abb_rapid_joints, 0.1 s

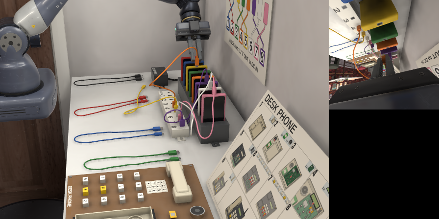R joints -7 57 53 -44 81 -70, 648 -83 1008, -1 -70 -72, 100 -2 0, 11. Torso joints 532. Base. Camera 312 -1496 1535, 14 88 -44, 99 -17 -1
MoveAbsJ [-7.0,56.8,52.9,-44.3,81.4,-70.5], vmax, fine, tool0;
g_MoveTo 11.4;
Set_torso [531.5];
Set_base [0.0,0.0,0.0];

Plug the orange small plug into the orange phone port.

MoveAbsJ [-7.6,59.7,49.6,-44.5,81.6,-70.5], vmax, fine, tool0;
g_MoveTo 0.0;
Set_base [0.0,0.1,0.0];
